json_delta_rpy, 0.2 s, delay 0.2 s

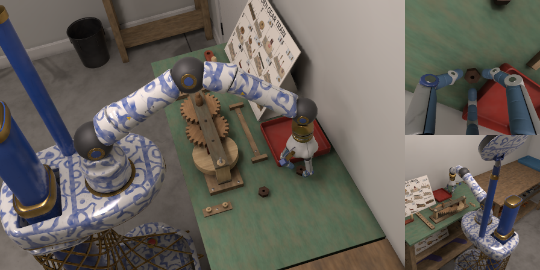R 637 -124 871, 0 0 -100, -4 100 0, 42, tips 0 -29 147, 25 14 147, -25 15 146. Base. Camera 268 -951 2092, 7 66 -75, 96 -25 -13

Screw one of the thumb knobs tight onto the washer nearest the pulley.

{"arm": {"position": {"x": -0.1, "y": -0.3, "z": -1.2}, "grip": 0.14, "thumb": {"thumb_x": 0.0, "thumb_y": 8.7, "thumb_z": 0.0}, "index": {"index_x": -8.3, "index_y": -4.3, "index_z": 0.0}, "middle": {"middle_x": 8.3, "middle_y": -5.2, "middle_z": 0.0}}}
